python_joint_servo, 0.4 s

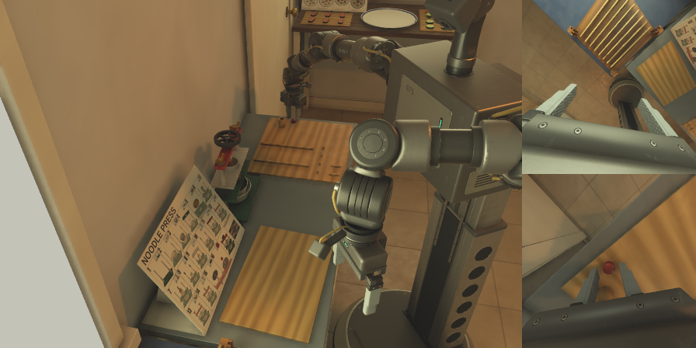R joints 38 80 -122 41 -9 41 58, 151 -850 35, 0 0 -100, -51 86 0, 37. L joints -39 142 44 95 -77 36 135, 517 391 471, 0 0 -100, 0 -100 0, 110. Torso joints 834. Base. Camera 831 888 1168, -22 -76 -61, -95 31 -4
right.servo_j([0.671, 1.390, -2.127, 0.712, -0.161, 0.714, 1.021])
right.gripper.move(0.037)
left.servo_j([-0.688, 2.474, 0.763, 1.652, -1.349, 0.637, 2.348])
left.gripper.move(0.110)
torso.move(0.834)
base.move(0.000, 0.000, 0.000)

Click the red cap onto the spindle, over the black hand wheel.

right.servo_j([0.583, 1.350, -2.088, 0.655, -0.100, 0.731, 1.072])
